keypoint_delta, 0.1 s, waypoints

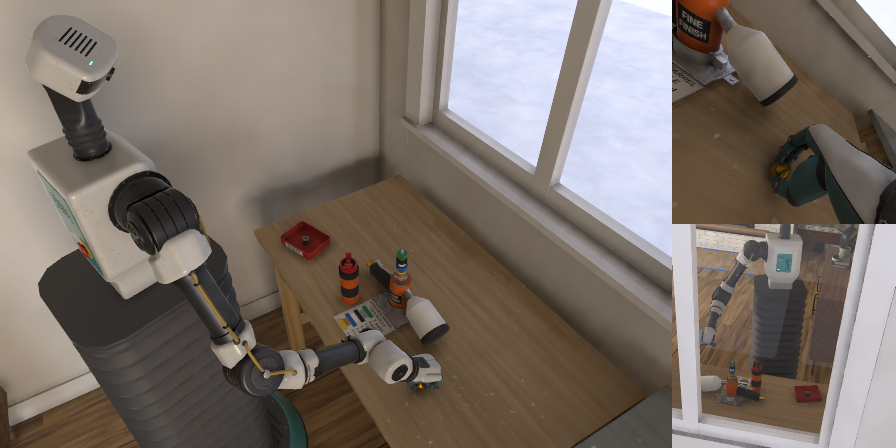R 152 1192 720, 0 100 0, 87 0 49, 17, tips 15 30 124, 24 61 125, 6 63 125, -10 40 60, -21 40 54. Base. Camera 1213, -3 66 75, 100 5 0

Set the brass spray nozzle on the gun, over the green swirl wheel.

R499451514515499504483500497t501515496i499493498m500492497r500501498l500501498 B500500500
